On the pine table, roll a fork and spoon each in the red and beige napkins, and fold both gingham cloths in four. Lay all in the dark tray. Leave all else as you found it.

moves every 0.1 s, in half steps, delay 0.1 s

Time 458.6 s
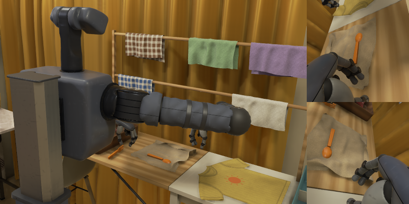C517 R558646568500600500441500581032t515523624i524570625m506570625r490540566l479539559e569582474 L472656589498600500401498511029t515475625i524431625m506432625r490460566l479461559e376579610

L465514502499530504500
L469512501501528502500
L473512500501524502500
L477510501501518502500
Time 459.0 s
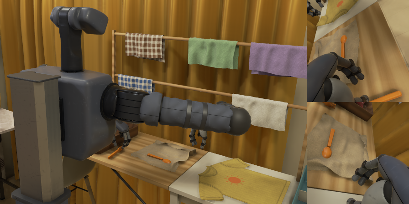C517 R558646569500600500441500581032t515523624i524570625m506570625r490540566l479539559e569582474 L464659589496600501406496533029t515475625i524431625m506432625r490460566l479461559e372577609

L485506500501514502500
L491504498501510502500
L496502499
hold
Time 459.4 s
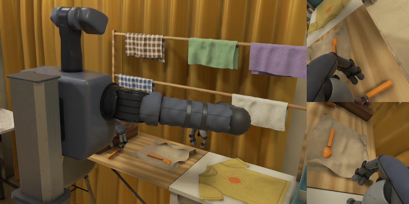C517 R558646569500600500441500581032t515523624i524570625m506570625r490540566l479539559e569582474 L461660589495600502410495543029t515475625i524431625m506432625r490460566l479461559e370579609

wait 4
L499500498
hold
hold
L500500500
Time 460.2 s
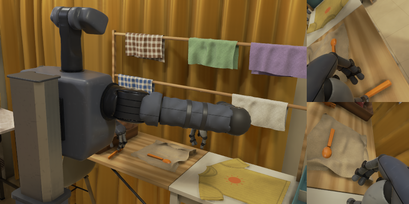C517 R558646569500600500441500581032t515523624i524570625m506570625r490540566l479539559e569582474 L460660589495600502410495544029t515475625i524431625m506432625r490460566l479461559e370579609

hold
L500506500t500499500i500501500m500501500
L498514501499502498500
L495524504497502497500e499514498
L493532504496502495500
